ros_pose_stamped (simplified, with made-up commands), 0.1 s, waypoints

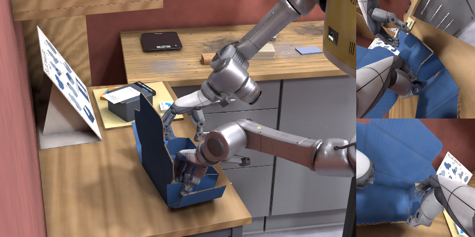R 601 -13 100, 9 -4 -99, 93 -35 10, 66, tips 12 10 134, 25 92 135, 7 93 135, -12 93 131. L 652 157 38, 41 4 -91, -10 100 0, 0, tips 17 -43 133, 21 -56 135, 5 -56 134, -11 -54 131. Base. Camera 985 1333 911, -23 -85 -47, -96 27 -1
right_pose: {position: {x: 0.6006, y: -0.0129, z: 0.1002}, orientation: {x: 0.821, y: 0.569, z: 0.029, w: 0.042}}
right_gripper: {position: 0.0665}
right_thumb: {thumb_x: 0.0119, thumb_y: 0.0097, thumb_z: 0.1339}
right_index: {index_x: 0.0249, index_y: 0.0921, index_z: 0.1353}
right_middle: {middle_x: 0.0067, middle_y: 0.0927, middle_z: 0.1352}
right_ring: {ring_x: -0.0118, ring_y: 0.0927, ring_z: 0.1314}
left_pose: {position: {x: 0.6522, y: 0.1567, z: 0.0379}, orientation: {x: -0.048, y: 0.977, z: 0.011, w: 0.209}}
left_gripper: {position: 0.0000}
left_thumb: {thumb_x: 0.0173, thumb_y: -0.0425, thumb_z: 0.1331}
left_index: {index_x: 0.0214, index_y: -0.0562, index_z: 0.1352}
left_middle: {middle_x: 0.0055, middle_y: -0.0555, middle_z: 0.1342}
left_ring: {ring_x: -0.0114, ring_y: -0.0544, ring_z: 0.1309}
base: {forward: 0.0000, left: 0.0000, turn_left: 0.000}

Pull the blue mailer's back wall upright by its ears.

right_pose: {position: {x: 0.6044, y: -0.0140, z: 0.1002}, orientation: {x: 0.838, y: 0.543, z: 0.028, w: 0.043}}
right_gripper: {position: 0.0981}
right_thumb: {thumb_x: 0.0098, thumb_y: -0.0061, thumb_z: 0.1341}
right_index: {index_x: 0.0250, index_y: 0.1084, index_z: 0.1354}
right_middle: {middle_x: 0.0067, middle_y: 0.1080, middle_z: 0.1352}
right_ring: {ring_x: -0.0112, ring_y: 0.1081, ring_z: 0.1315}
left_pose: {position: {x: 0.6516, y: 0.1565, z: 0.0345}, orientation: {x: -0.048, y: 0.977, z: 0.012, w: 0.207}}
left_thumb: {thumb_x: 0.0143, thumb_y: -0.0677, thumb_z: 0.1217}
left_index: {index_x: 0.0207, index_y: -0.0371, index_z: 0.1268}
left_middle: {middle_x: 0.0055, middle_y: -0.0506, middle_z: 0.1318}
left_ring: {ring_x: -0.0113, ring_y: -0.0514, ring_z: 0.1294}
base: {forward: -0.0003, left: 0.0006, turn_left: 0.000}
